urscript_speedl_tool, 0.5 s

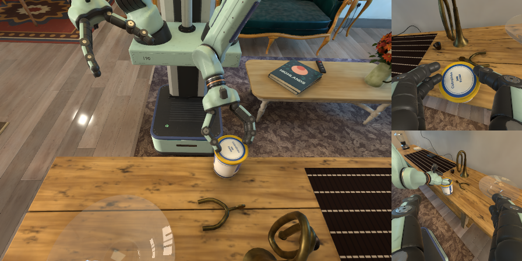R -200 297 510, 64 52 -57, -71 10 -70, 152, tips 0 -92 177, 15 90 178, -15 90 178. L 125 490 340, 28 57 -78, -96 13 -25, 72, tips 0 49 176, 15 -46 177, -15 -45 177. Camera 653, 2 79 62, 100 -2 0

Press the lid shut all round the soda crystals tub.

speedl(in_tool([0.000, 0.000, 0.000, 0.00, 0.00, 0.00]), a=5) # right
rq_move(0) # right
set_thumb([0.000, 0.000, 0.000]) # right
set_index([0.000, 0.000, 0.000]) # right
set_middle([0.000, 0.000, 0.000]) # right
speedl(in_tool([0.000, -0.001, -0.001, -0.56, 0.08, 0.38]), a=5) # left
rq_move(137) # left
set_thumb([0.000, -0.003, -0.001]) # left
set_index([0.000, 0.000, 0.000]) # left
set_middle([0.000, 0.000, 0.000]) # left
